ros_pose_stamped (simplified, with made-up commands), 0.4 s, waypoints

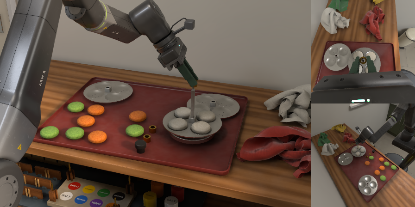R 367 591 185, 58 2 -82, 4 -100 0, 21. Base. Camera 502 -521 702, -19 86 -47, 98 21 -1
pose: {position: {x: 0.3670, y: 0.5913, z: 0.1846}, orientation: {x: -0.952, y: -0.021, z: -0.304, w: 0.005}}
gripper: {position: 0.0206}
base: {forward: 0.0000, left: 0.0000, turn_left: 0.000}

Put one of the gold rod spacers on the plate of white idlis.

pose: {position: {x: 0.3672, y: 0.5910, z: 0.1385}, orientation: {x: -0.952, y: -0.020, z: -0.304, w: 0.005}}
gripper: {position: 0.0004}
base: {forward: -0.0002, left: -0.0001, turn_left: 0.000}
